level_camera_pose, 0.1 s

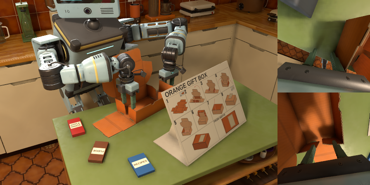R -63 679 1038, 2 100 -1, 66 -3 -75, 56. L 147 746 1286, -3 100 -2, -76 -4 -65, 45. Base. Camera 762, -1 51 86, 100 2 0
R484670509502600499566497425056 L537686572497600498424496435045 B500500500

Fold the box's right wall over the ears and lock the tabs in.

R484674509501600500566500425057 L537688571500600500424500435045
